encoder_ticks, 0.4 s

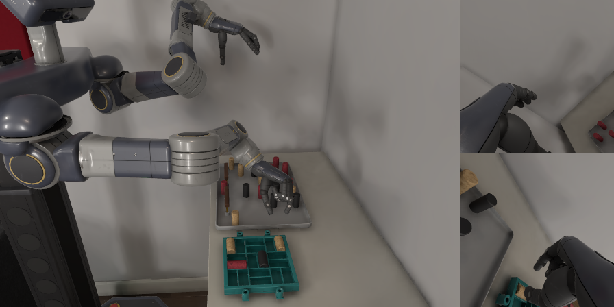R joints 5 91 -106 76 48 -93 74, 576 -71 947, 3 -48 -88, 99 -11 9, 16, tips 15 25 125, 15 68 125, 6 44 74, -10 40 66, -21 39 59. L joints -27 109 47 98 -60 -110 -67, 490 304 1288, 31 8 -95, -95 12 -30, 96, tips 15 12 123, 21 -106 124, 4 -106 125, -13 -107 122, -28 -104 102. Torso joints 577. Base. Camera 441 -769 1471, 1 89 -45, 100 -2 -2
2100,3080,845,2917,2589,994,2895,16,15,25,125,15,68,125,6,44,74,-10,40,66,-21,39,59,1745,3290,2580,3164,1360,795,1283,96,15,12,123,21,-106,124,4,-106,125,-13,-107,122,-28,-104,102,577,0,0,2048

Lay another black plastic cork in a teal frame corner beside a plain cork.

2186,3037,947,2989,2577,1142,3043,16,15,25,125,15,69,125,6,43,74,-10,40,65,-21,39,59,1745,3289,2580,3165,1360,796,1283,96,15,12,123,21,-106,124,4,-106,125,-13,-107,122,-28,-104,102,577,0,0,2048
